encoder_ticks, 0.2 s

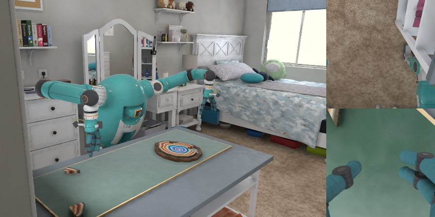R joints 124 111 -93 103 -77 86 68, 450 -481 87, 4 -1 -100, -64 77 -3, 45, tips 0 -32 145, 12 30 147, -12 30 147. L joints 58 106 -16 112 -73 95 -57, 428 406 110, 0 0 -100, 0 -100 0, 126, tips 0 75 145, 12 -74 147, -12 -74 147. Torso joints 343. Base. Camera 1456 -1085 575, -67 70 -25, 71 70 2
3460,3316,987,3225,1176,3022,2818,45,0,-32,145,12,30,147,-12,30,147,2707,3258,1869,3318,1218,3127,1398,126,0,75,145,12,-74,147,-12,-74,147,343,0,0,2048

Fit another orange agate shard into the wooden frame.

3428,3347,991,3135,1187,3035,2739,45,0,-32,146,12,31,147,-12,30,147,2708,3256,1869,3318,1217,3128,1399,126,0,75,145,12,-74,147,-12,-74,147,343,0,0,2048
